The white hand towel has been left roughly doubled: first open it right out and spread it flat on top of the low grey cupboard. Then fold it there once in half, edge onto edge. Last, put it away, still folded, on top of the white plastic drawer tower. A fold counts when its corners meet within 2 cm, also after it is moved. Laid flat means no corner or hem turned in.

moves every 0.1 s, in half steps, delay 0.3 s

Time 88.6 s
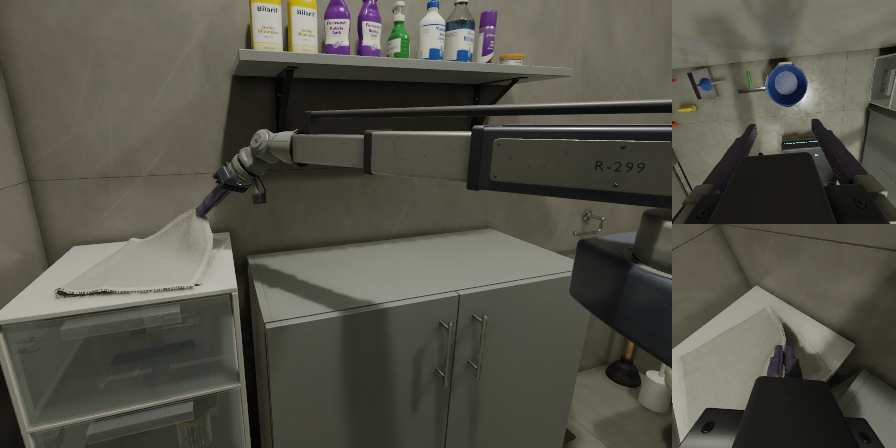C516 R415549465423562516543531585003e483510440 L455572205500600500468500595080e479510213

R517514517504504489500
R514524514507506483500
R512528510509506478500
R510530509508506476500
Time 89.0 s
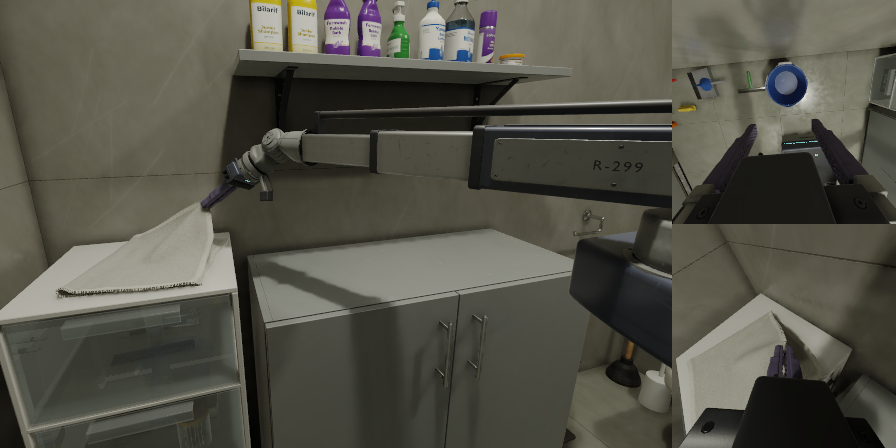C516 R418549469423562516543532584003e486510443 L455572205500600500468500595080e479510213

R510530509508506474500
R512532510506506473500
R512532510504506473500
R512532510501504471500
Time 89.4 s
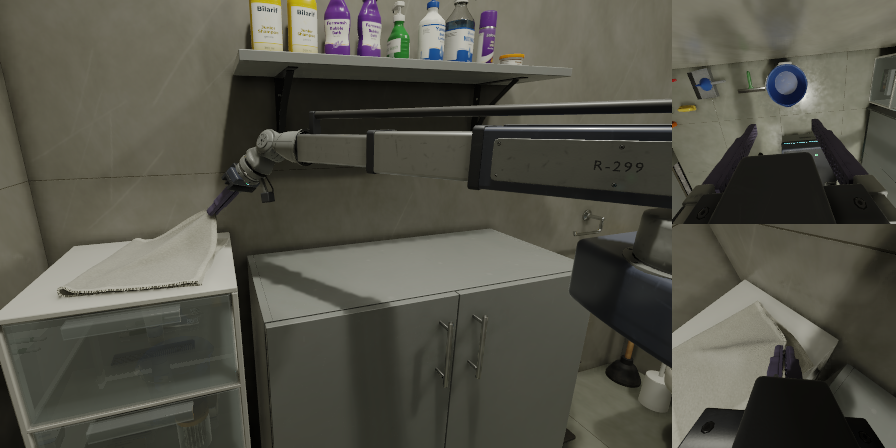C516 R420555472435572523551520584003e481510442 L455572205500600500468500595080e479510213

R510530509499504472500
R507530507497504470500
R507530505493502469500
R507528505491502469500
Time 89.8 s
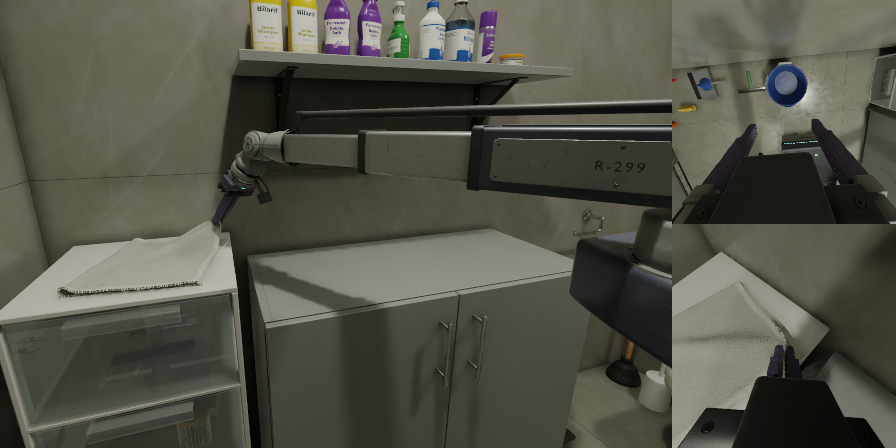C516 R422562474451583525556508582003e473510443 L455572205500600500468500595080e479510213

R507522505489502471500
R504512501493500483500
R502502500497500492500
hold
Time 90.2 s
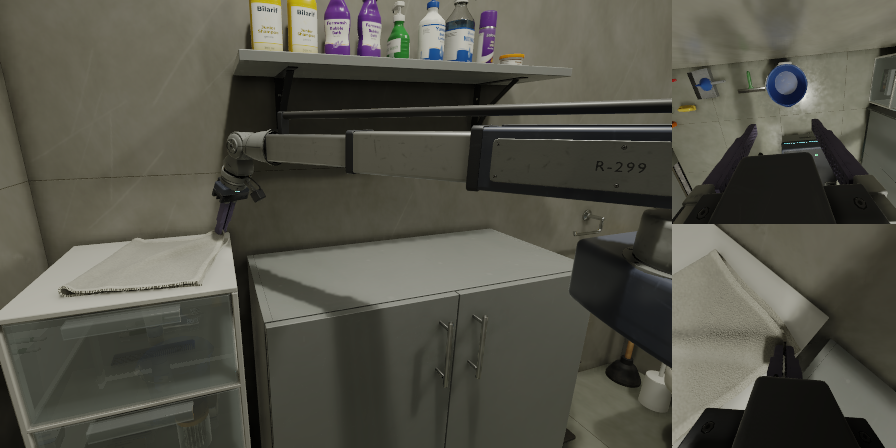C516 R423568475470593521558501581003e463510447 L455572205500600500468500595080e479510213

hold
hold
R502496500502500500540
R502496500500500500540
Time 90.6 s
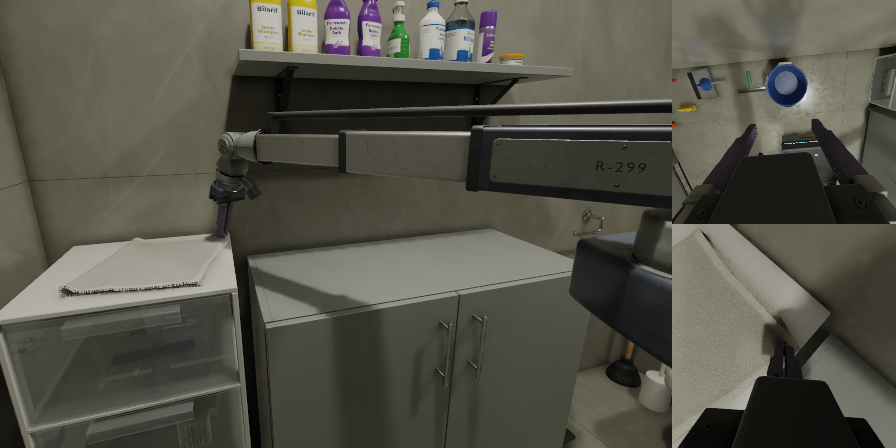C516 R423569475473594519558500581003e461510449 L455572205500600500468500595080e479510213

R502496498500500500540
R502496500500500500540
R502496498500500500540
R502496498500500500538
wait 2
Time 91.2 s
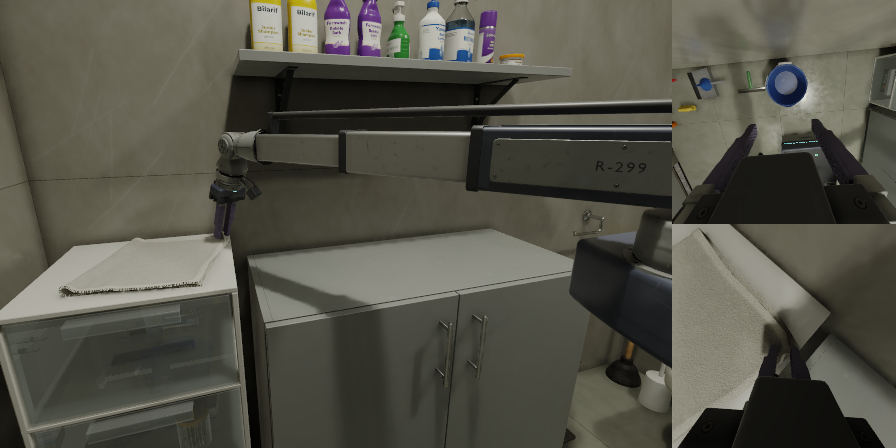C516 R423569475473594519558500581031e461510449 L455572205500600500468500595080e479510213

hold
hold
hold
hold
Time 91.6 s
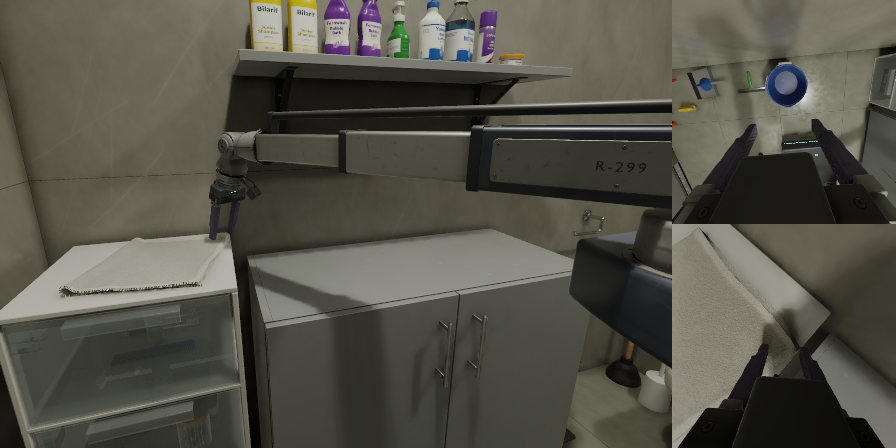C516 R424569475473594519558500581054e461510448 L455572205500600500468500595080e479510213

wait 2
R501488496508500509500
R503478491514500520500
R507466483519500527500
R508458474519500531500
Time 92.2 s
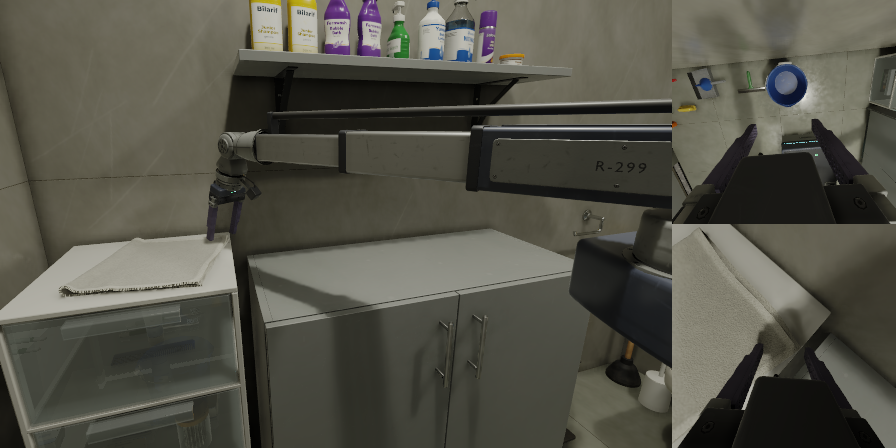C516 R423568475469593522558500581060e462510447 L455572205500600500468500595080e479510213

R511460447517498528500
R517466418512498522500
R520476399509498515500
R521482393508498509500
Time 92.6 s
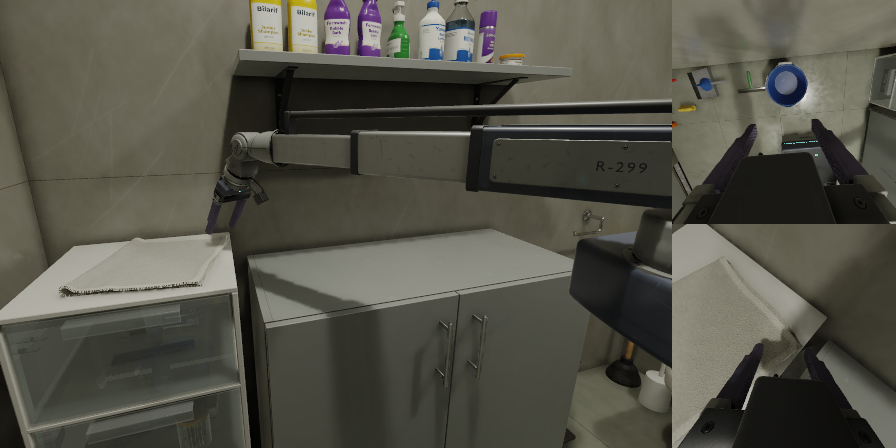C516 R425561467452582532557501582060e474510435 L455572205500600500468500595080e479510213

R516486392507498507500
R516488390505496505500
R514490392505496503500
R514492390504496501504
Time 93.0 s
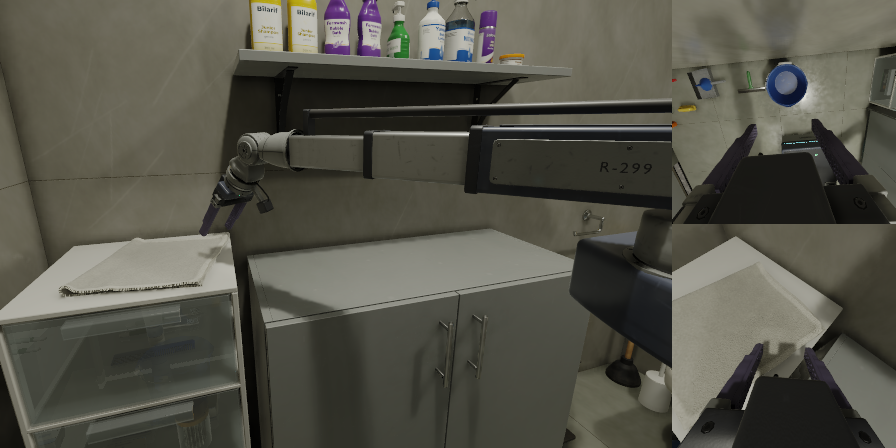C516 R429558446447577536556501583060e483510414 L455572205500600500468500595080e479510213

R512492390504496501500
R512492390504496501506
R512494389504496499500
R512496389504494499503
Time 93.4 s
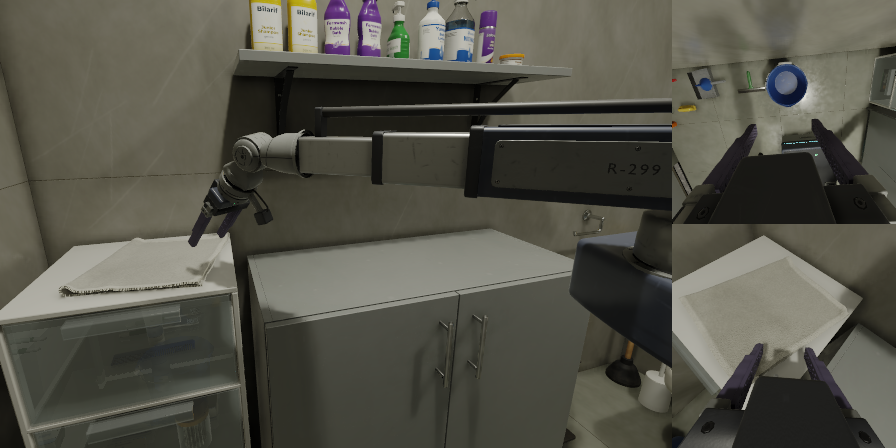C516 R431557426445575536554499584060e489510393 L455572205500600500468500595080e479510213

R510496389504494499500
R510496391504494499500
R510496389504496497500
R510498389504496497505
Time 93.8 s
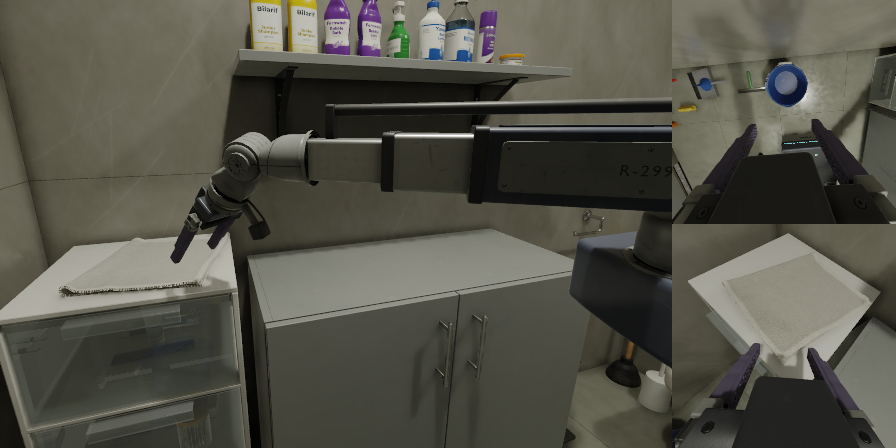C516 R433556403444574537551496586069e492510374 L455572205500600500468500595080e479510213

R508498389504494497500
R506498393504494497500
R508498414504496497500
R506498436502496500500
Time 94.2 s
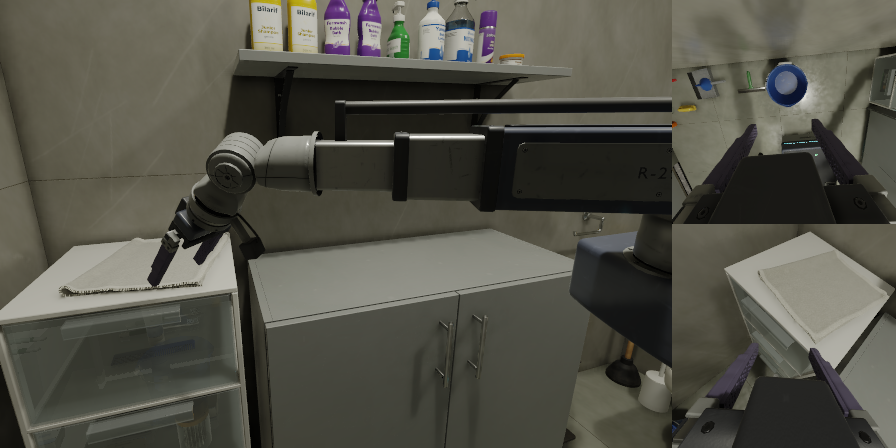C516 R435556378444574537548492587074e495510355 L455572205500600500468500595080e479510213

R503498467
R502498488
hold
hold
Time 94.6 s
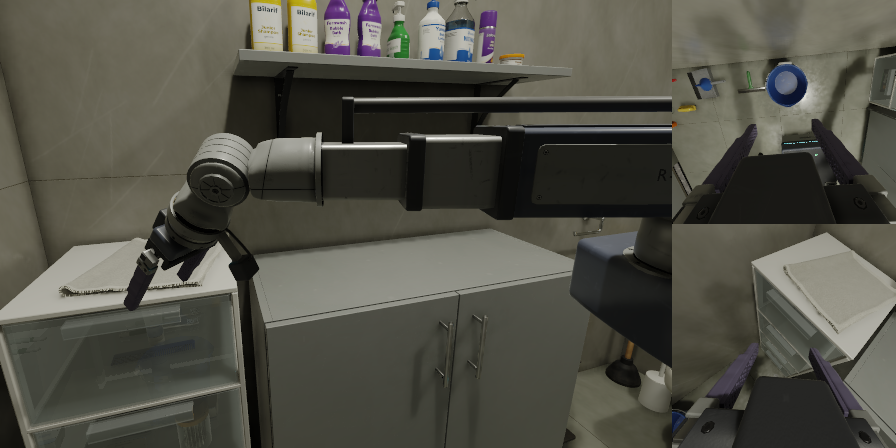C516 R435556367443574537546491588074e496510344 L455572205500600500468500595080e479510213

hold
hold
hold
hold
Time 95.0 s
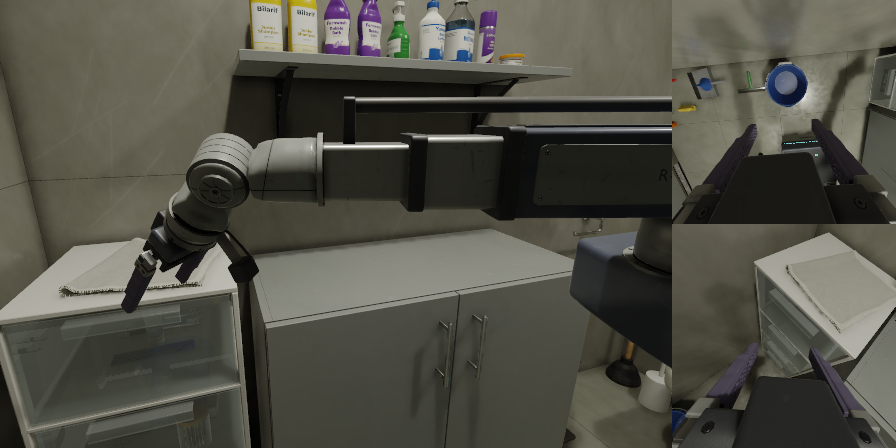C516 R436556367443574537546491588074e496510344 L455572205500600500468500595080e479510212

hold
hold
hold
hold
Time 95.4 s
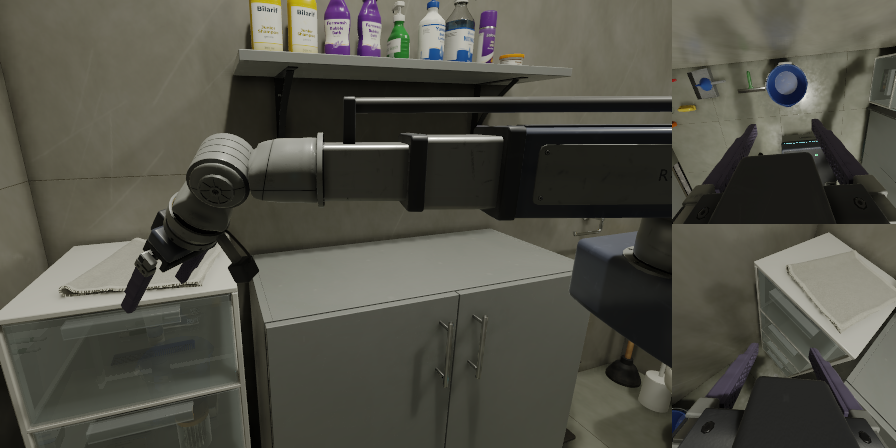C516 R436556367443574537546491588074e496510344 L455572205500600500468500595080e479510212

done
